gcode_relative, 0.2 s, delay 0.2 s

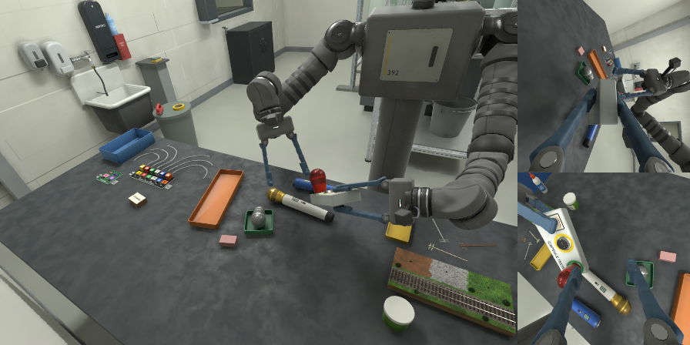R 572 -273 180, 40 38 -84, 59 -80 -8, 91. L 620 -118 178, -9 -96 -28, -51 -20 84, 30. Camera 1146 -48 661, -70 -39 -60, -41 91 -11

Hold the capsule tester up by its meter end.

T1 G91 G1 X10.5 Y-16.2 Z-14.6 A-4.8 B6.0 C-1.7 S91.3
T2 G91 G1 X-23.4 Y14.6 Z2.2 A-0.1 B-1.1 C-7.8 S19.3
